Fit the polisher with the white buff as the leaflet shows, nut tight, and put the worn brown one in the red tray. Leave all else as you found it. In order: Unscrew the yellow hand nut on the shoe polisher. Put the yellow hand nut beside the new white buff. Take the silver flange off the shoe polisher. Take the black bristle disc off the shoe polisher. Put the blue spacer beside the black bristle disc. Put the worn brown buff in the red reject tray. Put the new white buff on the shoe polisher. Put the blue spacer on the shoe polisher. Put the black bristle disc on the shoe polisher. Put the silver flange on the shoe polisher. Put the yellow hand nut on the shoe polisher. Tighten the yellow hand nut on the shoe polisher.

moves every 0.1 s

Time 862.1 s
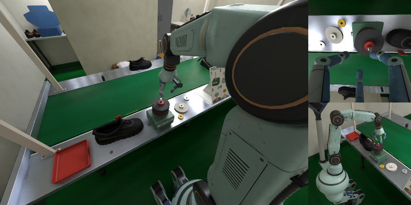C545 R515594363498599511400498501058t500463647i532518646m468519647e536513275

R483535487488500498500
R494538495
R499528499
R500517500
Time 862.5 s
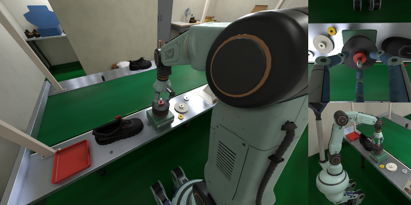C545 R510608359500600500400500502058t500463647i532518646m468519647e534516281

hold
R500502500
hold
hold
R501502500t500505500i496498500m504497500
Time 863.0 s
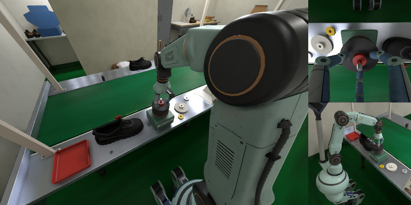C545 R510610359500600500400500501058t500463647i532518646m468519647e533516282

R501504500
R500504500t500505500i496498500m504498500
R500503500t500505500i496498500m505498500
R500502500t500505500i496498500m505498500
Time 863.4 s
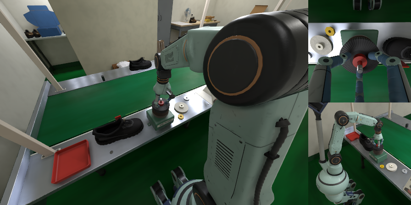C545 R511611359500600500400500501048t500469647i528516646m472516647e533516282

Rt500505500i496498500
Rt500505500i496498500m504497500
Rt500505500i496498500m504497500
Rt500505500i497498500m504497500
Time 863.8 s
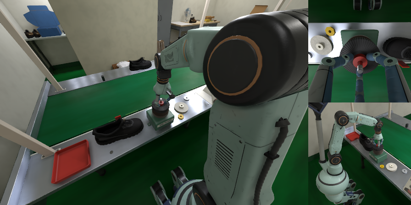C545 R511611359500600500400500501036t500475647i523514646m477513647e533516282

Rt500505500i497498500m504498500
Rt500505500i496498500m501500500
Rt500501500i500499500m501499500
Rt500506497i493496497m509495496
Rt500511495i486491493m516491492
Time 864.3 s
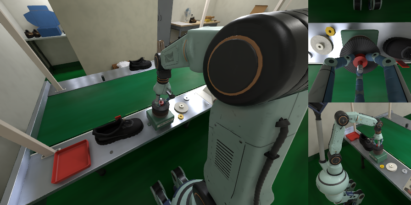C545 R511611359500600500400500501031t500478647i521513647m479512647e533516282

Rt500515493i481489490m520488489
R500500500m519489490
R500492500m518490491
R500481500
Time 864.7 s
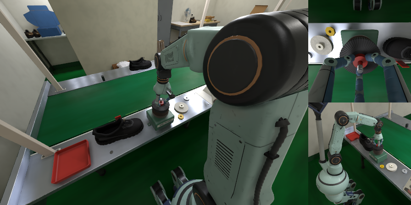C545 R511610359500600500400500502028t500479646i520512646m481511646e533516282

R499466500
R500455500501500500500
R505449502507500502500
R513453504514500504500
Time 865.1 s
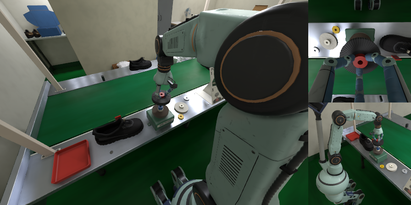C545 R511593360499600505400499502028t500479646i521512646m481511646e536514275

R528471510517500504500
R540493517518500503500
R545511521518500501500
R544521520518501499500
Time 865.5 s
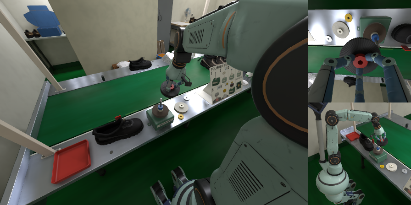C545 R524587366494596527400493500028t500479646i521512646m481511646e538511264

R543526519519502497500
R542529518519502496500
R542529518517502495500
R543529519513502494500
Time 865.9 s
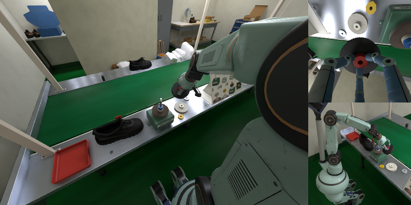C545 R544599376498584554400497501028t500479646i521512646m481511646e538511263

R544529519507502494500
R543529519501502494500
R543530520495502495500
R542529521489502496500
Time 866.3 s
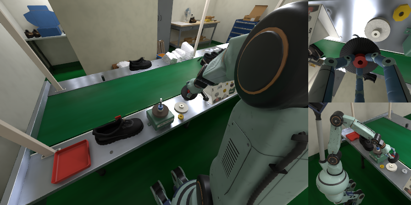C545 R562611384505583556400505503028t500479646i521512646m481511646e540514278

R542529522485501497500
R542529522484501499500
R541529521483501500500
R540531521483501501500
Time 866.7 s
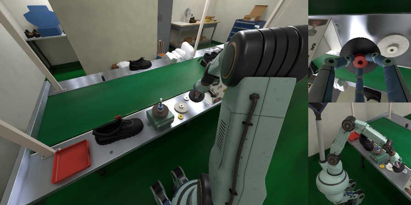C545 R581624393508594534400507502028t500479646i521512646m481511646e549524300

R536535519483500502500
R529539516483500504500
R519539510483500505500
R509536505485500504500
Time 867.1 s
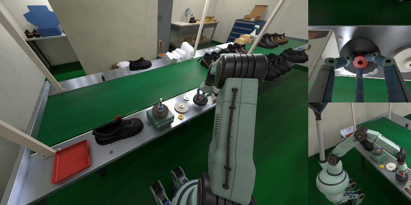C545 R593640399502600508400502501028t500479646i521512646m481511646e561543321

R502526502491500502500
R499515501
R499506500
R500503500
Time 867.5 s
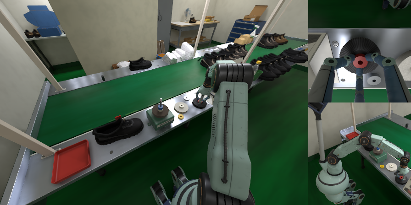C545 R594647400500600500400500501028t500479646i521512646m481511646e564550326

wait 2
Rt500507497i490495496m509495496
R500501500t500499500i499500500m501500500
R500496500t500498500i502501500m498501500
R499489500501500500500t500496500i504502500m497502500
R495475498507500498500t500493500i505503500m495503500
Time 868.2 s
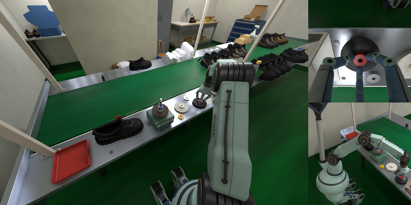C545 R594644399501600501400501501035t500476646i523513646m478512646e563549325

R488463493514500496500t500493500
R477460487518500496500i502501500
R468463483518500496500
R462468480517500497500
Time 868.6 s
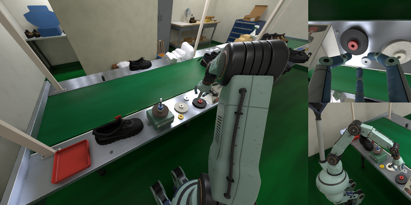C545 R583628394507596527400506502044t500470646i526515646m474515646e553530308

R459472478517500498500
R459474478517500500500
R458474478516499501500
R459475478514499502500
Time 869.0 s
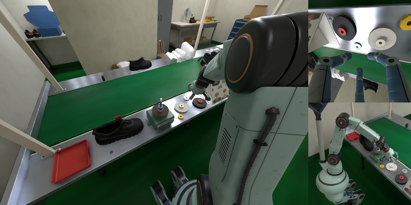C545 R567618387507587548400506503044t500470646i526515646m474515646e543517286

R458475478512499503500
R458475479507498505500
R457474480502498506500
R457475481496498506500
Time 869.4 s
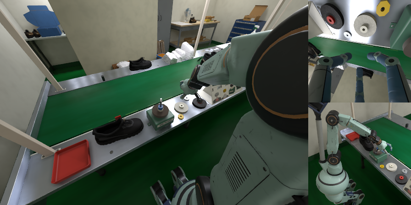C545 R546605376500581558400499502044t500470646i526515646m474515646e538512267

R457475482490497506500
R456473482485498505500
R457474482482498504500
R457478481480498502500
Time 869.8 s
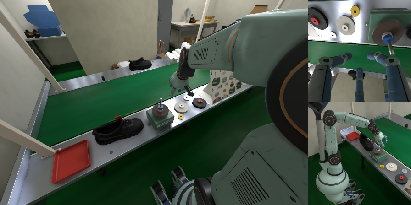C545 R530595369494590543400494500044t500470646i526515646m474515646e539511260

R456485481480499501500
R459502483480499499500
R465522486481499498500
R478539492481500497500
